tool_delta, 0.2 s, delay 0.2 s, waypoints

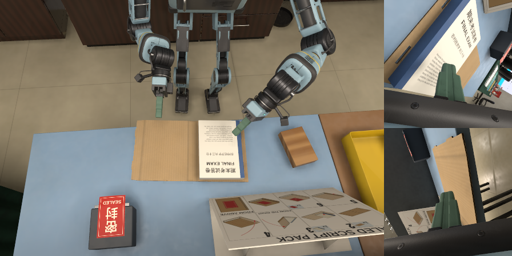R -89 837 434, -4 34 -94, 1 94 34, 0. L 178 810 360, -58 67 -46, -52 -74 -42, 0. Base. Camera 882, 3 91 42, 100 -3 0

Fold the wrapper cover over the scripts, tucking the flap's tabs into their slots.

R551497480529499500516 L500500500500500500501 B500500500
